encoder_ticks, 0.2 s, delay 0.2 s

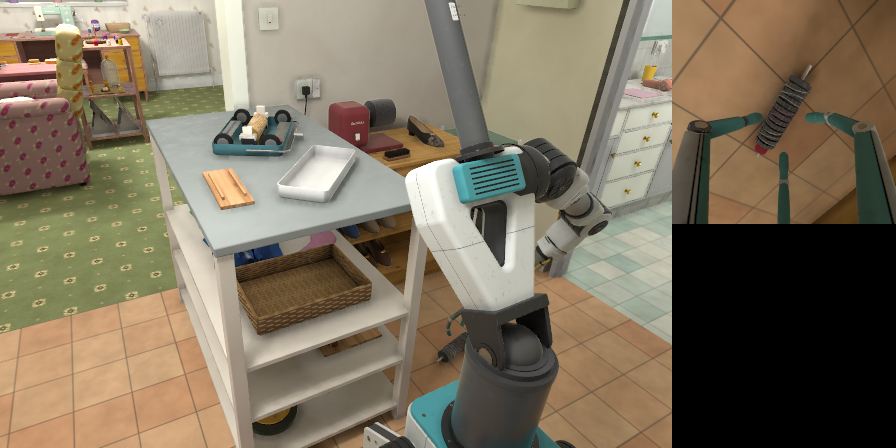R joints 50 61 -84 84 25 -23 52, 501 -428 96, 22 5 -97, 95 22 22, 74, tips 0 -44 200, 38 22 199, -38 21 199. Torso joints 13. Base. Camera -391 587 1245, 77 -42 -49, -47 -88 2
2614,2739,1089,3001,2328,1792,2638,74,0,-44,200,38,22,199,-38,21,199,13,0,0,2048

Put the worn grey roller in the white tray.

2615,2674,1087,2907,2336,1818,2620,75,0,-44,200,37,22,199,-38,22,199,12,0,0,2048
